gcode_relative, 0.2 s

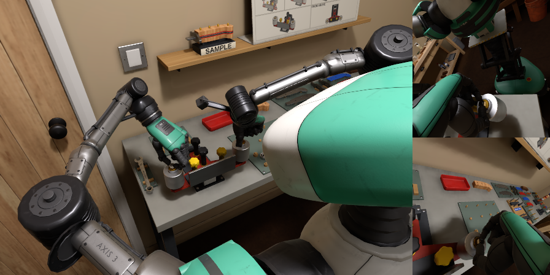R 471 -90 134, 2 1 -100, 66 -75 1, 2, tips 17 34 107, 18 59 109, 7 43 74, -10 40 66, -21 39 59. L 477 130 135, 0 -1 -100, 86 51 0, 2, tips 18 -34 107, 18 -60 108, 7 -44 74, -10 -40 66, -22 -39 59. Base. Camera -24 263 627, 71 -34 -62, -46 -88 -5

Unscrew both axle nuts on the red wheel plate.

T1 G91 G1 X0.2 Y-0.7 Z-0.1 A0.0 B-0.1 C5.8 S0.0
T1 M100 (thumb) 1.0 3.9 -2.9
T1 M100 (index) 1.1 -4.7 -3.8
T1 M100 (middle) 0.0 -0.1 -1.5
T1 M100 (ring) 0.1 -0.1 -1.9
T1 M100 (little) -0.2 0.1 -1.5
T2 G91 G1 X0.3 Y-0.2 Z-0.3 A-0.2 B0.1 C9.6 S0.1
T2 M100 (thumb) 0.0 -1.6 0.1
T2 M100 (index) 0.0 2.1 -0.3
